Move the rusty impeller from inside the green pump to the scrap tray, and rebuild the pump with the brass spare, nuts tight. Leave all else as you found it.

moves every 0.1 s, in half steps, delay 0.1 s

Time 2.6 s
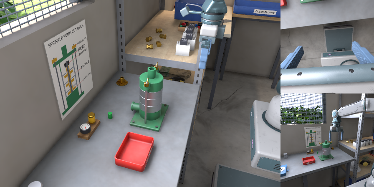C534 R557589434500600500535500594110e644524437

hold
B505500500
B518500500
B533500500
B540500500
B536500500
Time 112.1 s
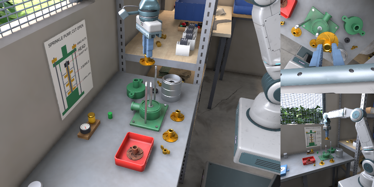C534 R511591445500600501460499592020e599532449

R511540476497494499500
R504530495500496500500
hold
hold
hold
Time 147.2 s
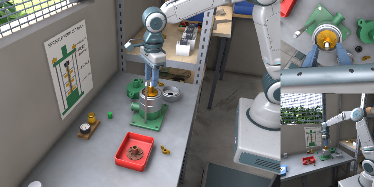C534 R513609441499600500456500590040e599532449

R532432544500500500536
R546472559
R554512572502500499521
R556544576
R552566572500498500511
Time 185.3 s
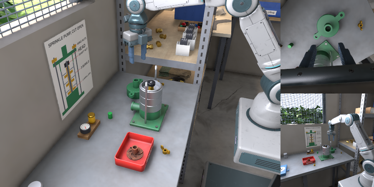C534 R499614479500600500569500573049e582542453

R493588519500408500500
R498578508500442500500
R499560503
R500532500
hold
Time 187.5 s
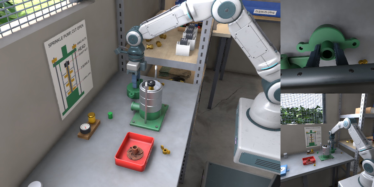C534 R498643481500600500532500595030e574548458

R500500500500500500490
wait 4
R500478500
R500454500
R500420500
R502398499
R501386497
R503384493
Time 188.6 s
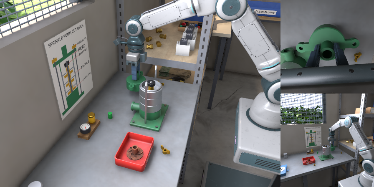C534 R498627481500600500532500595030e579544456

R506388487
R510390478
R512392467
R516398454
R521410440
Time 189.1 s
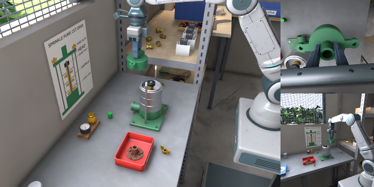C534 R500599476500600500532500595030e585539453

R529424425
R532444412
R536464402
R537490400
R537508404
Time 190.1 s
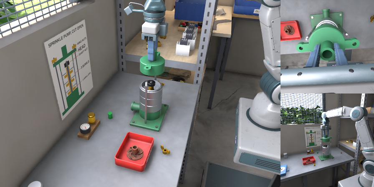C534 R513590441500600500532499595030e600531442

R500496500
R500500500
R500514500
R498532501500502500500
R498542501
R498542501
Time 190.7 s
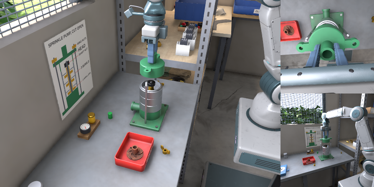C534 R512594441500600500533500594030e600531442

R500536500
R500532500
R501528502
R501528502
R501526502
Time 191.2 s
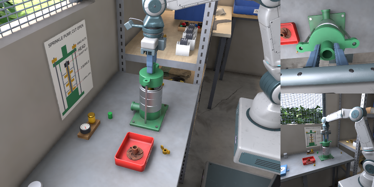C534 R512603441500600500533500594030e599532442

R502522499
R502512499
hold
R500502500
R500502500
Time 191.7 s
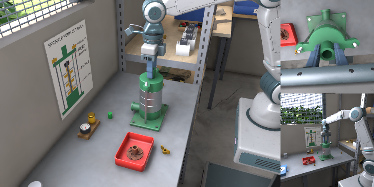C534 R512607441500600500533500594030e598532442

R500504500500500500520
hold
R500498500
R500476500
R502452499
R502428492
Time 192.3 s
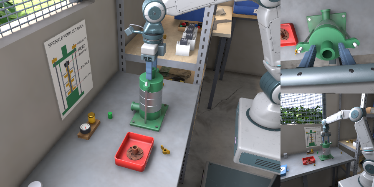C534 R512605441500600500533500594050e599532442

R505420478500500500497
R511446453
R516486431500500500496
R520528415
R520554407500498500496
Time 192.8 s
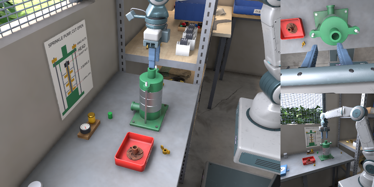C534 R515593430500600500533500594043e602530439

R520572407
R519582413500500500497
R518588418
R516590424
R515594429
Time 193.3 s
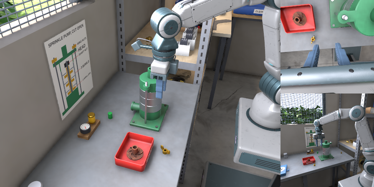C534 R520612408500600501532499595036e600532433

R515598434
R512602440500498500500
R512602450
R508588467
R506566482
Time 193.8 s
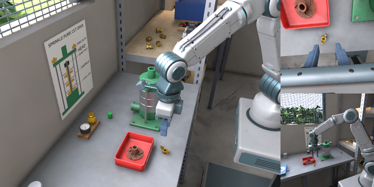C534 R523638393500600501531499595036e591537426

R501534494
hold
R500500500
hold
R500502500500502500500
R500510500500512500500
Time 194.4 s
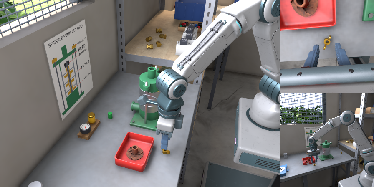C534 R523644392500600501531499595036e589538425

R500522500500520500500
R500536500500518500500
R500544500500510500500
R500538500
R500528500
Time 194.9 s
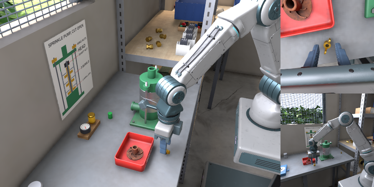C534 R523651392500600501542499591036e587540423

R500514500498500501500
hold
hold
hold
R500498500500500500464
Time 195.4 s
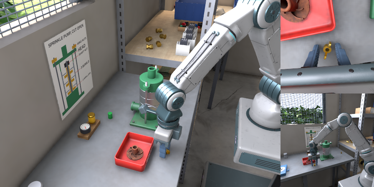C534 R523655392500600500542500591036e585542423

hold
hold
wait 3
R501478502
R499452503
R496420509500498500500
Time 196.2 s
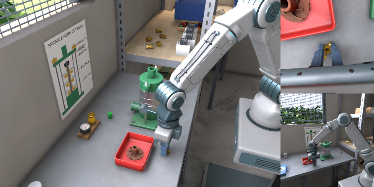C534 R523652392500600500542500591016e587540424

R493400516500496500500
R489390528500496500500
R484390536500494500500
R478396544
R475398551502494499500
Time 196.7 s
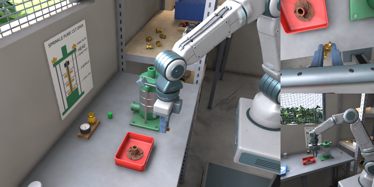C534 R521627398500600500539500592016e596534430

R475402558502494499500
R472406562500494500500
R468410567500496500500
R468416569500496500500
R466430571500496500500
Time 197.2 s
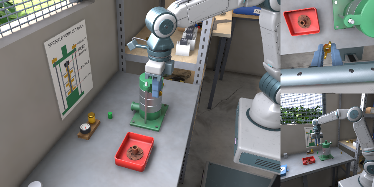C534 R513602413500600500535500594016e597533435

R468448569500496500500
R476480553
R485506533500498500500
hold
R498506504
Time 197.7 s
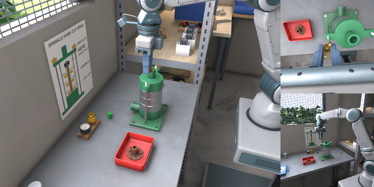C534 R507595426500600500532500595016e594534438

hold
hold
R500520500
R500538500
R500546500
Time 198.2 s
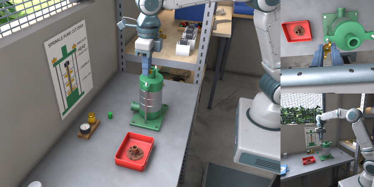C534 R507599426500600500532500595016e594534438

R499540503
R501536502
R500530500
R500518500
hold
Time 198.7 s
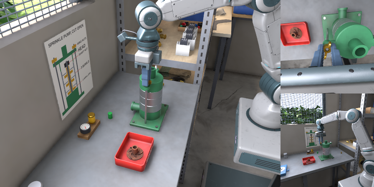C534 R507607426500600500532500595016e593535438

R500502500
hold
R500502500500508500500
R500502500500544500500
R500502500500586500500
R500502500500612500500
R500502500500618500500
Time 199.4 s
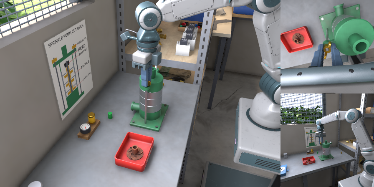C534 R507607426500600500566500576016e593535436

R500502500500618500500
R500502500500610500525
R499502498500572500500
R499502498500530500500
hold
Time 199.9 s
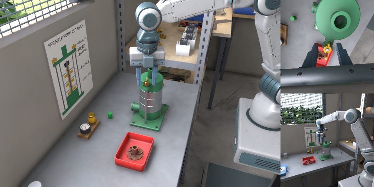C534 R507608426500600500600500503041e593535434

R500498500
R495486492
R487476482
R477482470500492500500
R466494467500486500500
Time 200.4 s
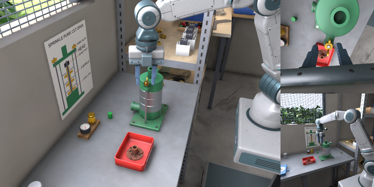C534 R505605424500600500600500503041e591536432

R461502482500482500500
R461502505500482500500
R467500530500480500500
R482500547500480500500
R505500549501482502500
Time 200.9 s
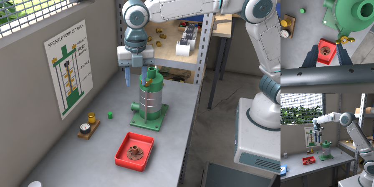C534 R497605423501600500598499519041e584541433

R523500540499482503500
R538498516500482500500
R545500496500480500500
R541500472500480500500
R530498450500480500500
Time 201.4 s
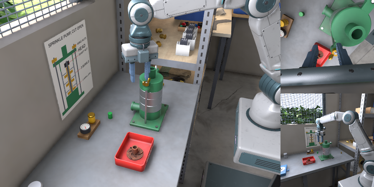C534 R504605428500600500594500534040e592535435

R509500443501482497500
R489500448499482498500
R471502469499482498500
R460500489500480500500
R458502516500482500500
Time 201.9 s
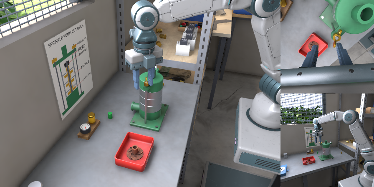C534 R503605418501600501587499549041e587538433

R465502538498482501500
R486500546498482501500
R506500543501480502500
R529500527501480502500
R543500513500482500500
